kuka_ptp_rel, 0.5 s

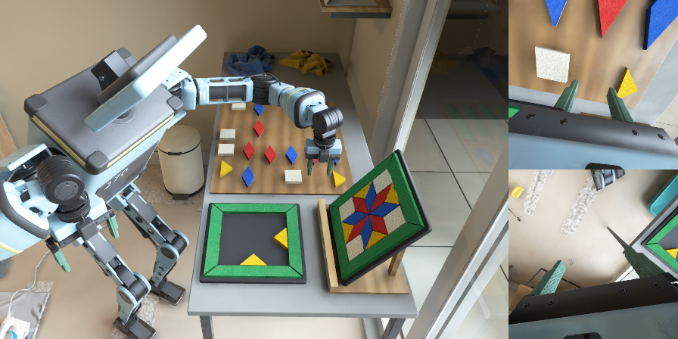R joints 149 72 -77 129 -58 112 -103, 332 -317 251, 0 0 -100, 20 98 0, 110. L joints 112 51 -73 80 83 -98 -33, 588 381 58, -1 -1 -100, 87 50 -1, 53. Torso joints 329. Base. Camera 927 -615 988, -38 64 -67, 86 51 0

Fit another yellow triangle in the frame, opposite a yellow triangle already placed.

R: PTP_REL {A1 0.07, A2 -0.03, A3 0.03, A4 0.07, A5 0.09, A6 0.01, A7 0.12}
L: PTP_REL {A1 2.03, A2 -8.96, A3 -0.23, A4 -23.64, A5 -3.66, A6 1.96, A7 -14.74}
